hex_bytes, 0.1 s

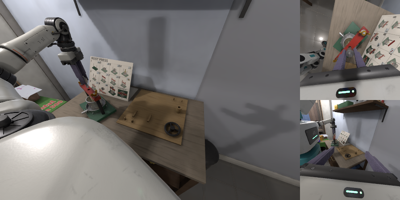R 424 140 -62, -55 19 81, 83 6 55, 128. L -391 305 524, 0 100 0, -11 0 99, 31. Base. Head 43 41. Camera 551, 0 66 75, 100 0 0

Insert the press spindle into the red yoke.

8008008008008008000007FF7FB81A800800800FF7800800800800800
